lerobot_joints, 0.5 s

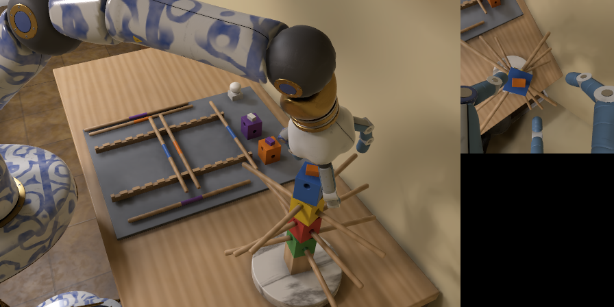R joints 26 42 -26 56 41 76 7, 605 -322 325, 41 14 -90, 50 -86 9, 94, tips 0 -56 147, 47 27 147, -47 27 147. Torso joints 574. Base. Camera 272 -706 807, 29 67 -68, 92 -40 0
{"j1.pos": 26.2, "j2.pos": 41.8, "j3.pos": -26.0, "j4.pos": 55.9, "j5.pos": 41.0, "j6.pos": 76.2, "j7.pos": 7.0, "grip.pos": 66, "thumb_x.pos": 0.0, "thumb_y.pos": -55.6, "thumb_z.pos": 146.7, "index_x.pos": 47.4, "index_y.pos": 27.1, "index_z.pos": 146.9, "middle_x.pos": -47.1, "middle_y.pos": 27.1, "middle_z.pos": 147.1, "t1.pos": 573.8, "forward.pos": 0.0, "left.pos": 0.0, "turn_left.pos": 0.0}

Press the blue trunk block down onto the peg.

{"j1.pos": 23.8, "j2.pos": 40.9, "j3.pos": -30.0, "j4.pos": 58.8, "j5.pos": 40.6, "j6.pos": 70.0, "j7.pos": 20.5, "grip.pos": 67, "thumb_x.pos": 0.0, "thumb_y.pos": -55.2, "thumb_z.pos": 146.1, "index_x.pos": 47.8, "index_y.pos": 27.2, "index_z.pos": 146.9, "middle_x.pos": -47.5, "middle_y.pos": 27.4, "middle_z.pos": 147.1, "t1.pos": 573.8, "forward.pos": 0.1, "left.pos": -0.2, "turn_left.pos": 0.0}
